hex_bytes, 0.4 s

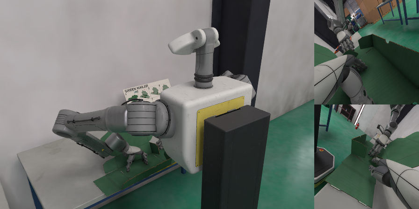R 67 901 1461, -5 100 -4, -80 -6 -59, 39, tips 30 104 101, 29 154 105, 4 165 111, -19 157 106. L -141 909 1272, 1 100 2, -79 2 -62, 99, tips 9 7 133, 25 -108 135, 6 -109 135, -11 -109 131. Base. Camera 1726, -1 39 92, 100 3 0

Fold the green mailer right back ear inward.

8A2A7E8D57AD7F77E89CE8008008007F480C80180380F7F28008008008008008008008008002F98008008008008008008078047F1800800800800800800
